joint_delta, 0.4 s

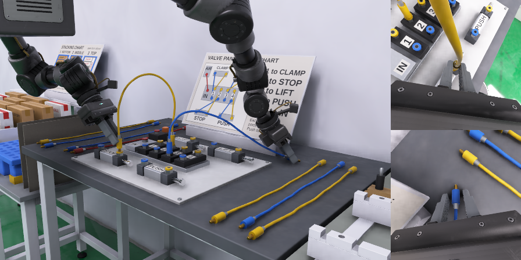R joints 71 23 -125 49 -36 -22 -18, 690 -405 9, 46 -34 -82, -58 -81 1, 30. L joints 30 18 -80 118 -41 -60 65, 293 -71 75, 23 -58 -78, -93 -36 0, 14. Torso joints 882. Camera -284 -935 345, 70 67 -23, 69 -72 1

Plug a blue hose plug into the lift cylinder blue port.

R500500500500500500500470 L495502496489522505477486
